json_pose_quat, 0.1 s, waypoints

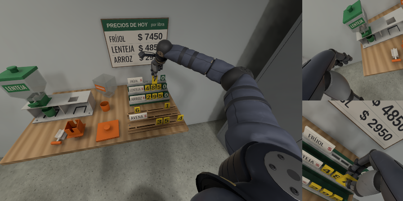R 655 -387 1001, 1 0 -100, 94 -33 1, 3, tips 15 38 124, 24 56 125, 6 56 125, -10 43 56, -22 42 51. L 498 354 1146, 0 0 -100, -100 0 0, 96, tips 15 12 123, 21 -106 124, 4 -106 125, -13 -107 122, -28 -104 102. Base. Head -31 41. Camera 123 -43 1347, 65 -39 -65, -51 -86 0
{"right": {"position": [0.655, -0.387, 1.001], "rotation": [0.004, 0.815, 0.579, 0.002], "gripper": 0.003, "thumb": [0.015, 0.038, 0.124], "index": [0.024, 0.056, 0.125], "middle": [0.006, 0.056, 0.125], "ring": [-0.010, 0.043, 0.056], "little": [-0.022, 0.042, 0.051]}, "left": {"position": [0.498, 0.354, 1.146], "rotation": [0.000, -0.707, 0.707, 0.000], "gripper": 0.096, "thumb": [0.015, 0.012, 0.123], "index": [0.021, -0.106, 0.124], "middle": [0.004, -0.106, 0.125], "ring": [-0.013, -0.107, 0.122], "little": [-0.028, -0.104, 0.102]}, "base": [0.000, 0.000, 0.000], "head": [-0.537, 0.713]}

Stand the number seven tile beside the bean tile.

{"right": {"position": [0.704, -0.380, 1.014], "rotation": [0.000, 0.818, 0.575, 0.000], "gripper": 0.000, "thumb": [0.017, 0.054, 0.118], "index": [0.022, 0.048, 0.122], "middle": [0.006, 0.048, 0.121], "ring": [-0.010, 0.042, 0.056], "little": [-0.021, 0.041, 0.052]}, "head": [-0.526, 0.712]}
